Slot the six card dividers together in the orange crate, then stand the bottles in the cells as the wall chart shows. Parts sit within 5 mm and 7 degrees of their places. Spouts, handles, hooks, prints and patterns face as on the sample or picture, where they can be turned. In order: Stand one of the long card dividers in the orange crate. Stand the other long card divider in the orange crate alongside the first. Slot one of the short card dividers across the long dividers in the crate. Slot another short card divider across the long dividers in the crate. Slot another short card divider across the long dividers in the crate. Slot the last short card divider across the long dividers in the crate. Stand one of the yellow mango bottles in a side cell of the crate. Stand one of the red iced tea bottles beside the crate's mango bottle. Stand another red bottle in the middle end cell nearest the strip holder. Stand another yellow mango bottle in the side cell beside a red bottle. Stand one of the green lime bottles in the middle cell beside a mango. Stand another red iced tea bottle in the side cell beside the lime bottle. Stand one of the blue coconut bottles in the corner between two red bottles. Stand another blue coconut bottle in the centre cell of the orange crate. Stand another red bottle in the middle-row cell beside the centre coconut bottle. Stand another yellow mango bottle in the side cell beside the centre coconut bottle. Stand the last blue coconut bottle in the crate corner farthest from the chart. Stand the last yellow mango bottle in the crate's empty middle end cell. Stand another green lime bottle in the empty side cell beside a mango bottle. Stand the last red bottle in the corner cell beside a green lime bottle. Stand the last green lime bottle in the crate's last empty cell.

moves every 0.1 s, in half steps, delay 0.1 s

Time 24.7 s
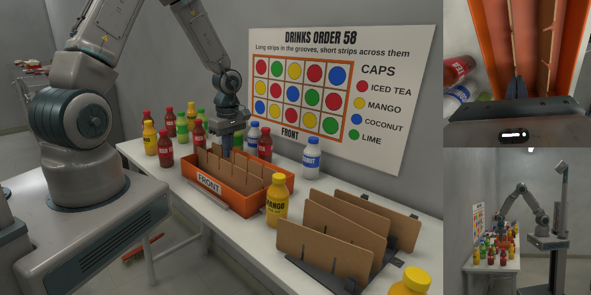C524 R502595450500600500423500436001e458463428

hold
hold
hold
R500486500
R500464500
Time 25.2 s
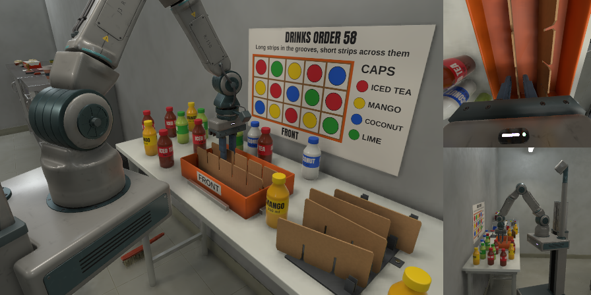C524 R502595450500600500423500436024e458463428

R505438493
R516418480
R534424459500498500492
R553448436
R568476418499498502500
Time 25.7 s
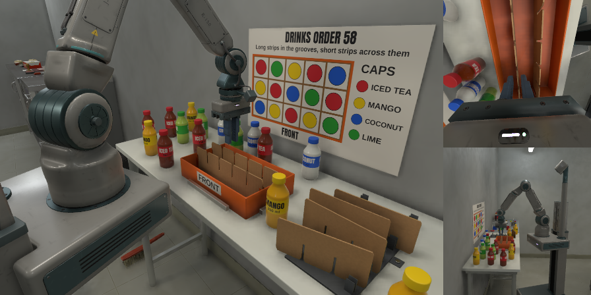C524 R508579443500600500423500436016e454456417

R574492412
R574498412500498500500
R574500412
R574500412500496500500
R576500412
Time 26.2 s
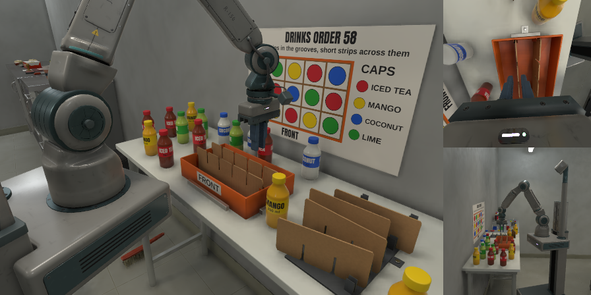C524 R527578421499600500425500434016e465457410

R573500414
R573500414500498500500
R574500412
R574498412501496498500
R574498412
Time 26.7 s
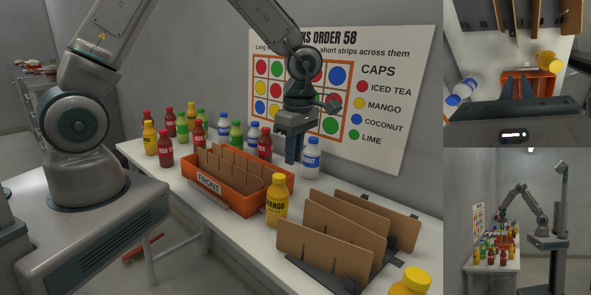C524 R546578399499600501426500433016e479462404

R572498413498498499500
R573504414498498499500
R570510417
R557522431
R537534456500498500500
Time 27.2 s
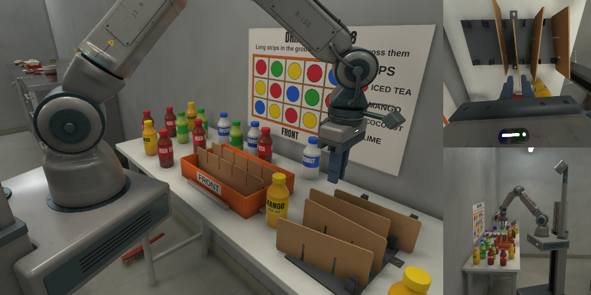C524 R563580379499600500427500431016e492471396

R517532483
R506518496
hold
hold
hold
R498516499499500497500
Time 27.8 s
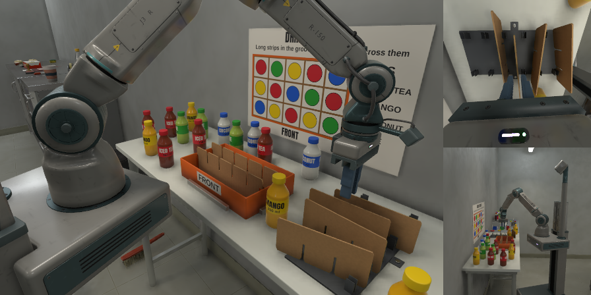C524 R565584376499600500428500431016e496474394

R496534499
R496546501
R498544499
R500536500
R500526500
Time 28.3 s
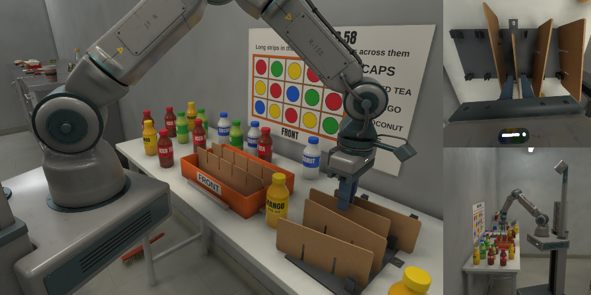C524 R565593376500600500428500431016e499477395

hold
hold
R500500500
R500500500500500500484
hold
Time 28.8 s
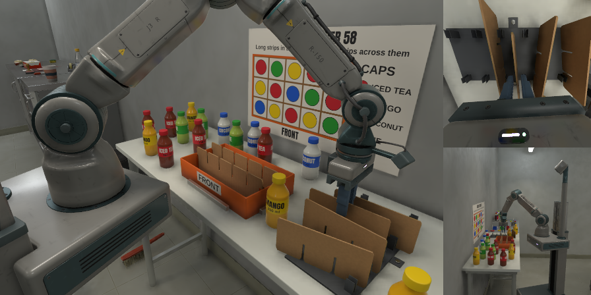C524 R565595376500600500428500431002e500478394

hold
hold
R500486500
R500460500
R500426500
R497400501
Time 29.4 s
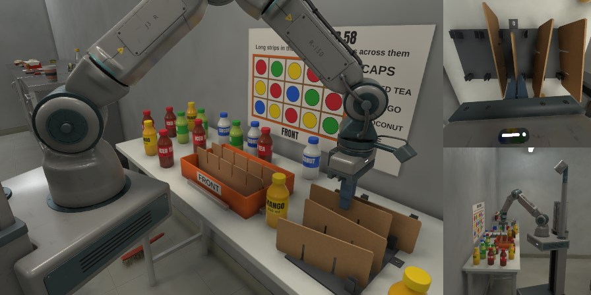C524 R565588376500600500428500431001e497475394

R495386502
R491382507500496500500
R476398525500486500500
R453426549500472500500
R434458566499462502500
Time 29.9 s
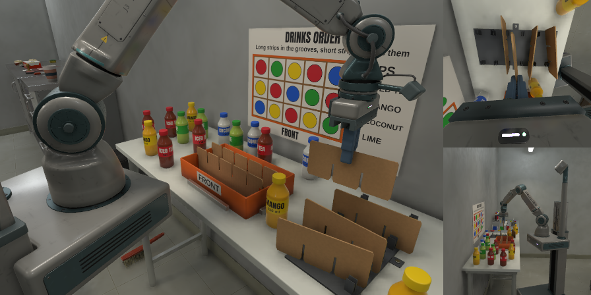C524 R560562381501600500435500424001e482462395

R429482572499458502500
R429496572499458502500
R429500572500458500500
R429500572500458500500
R430500571502460501500
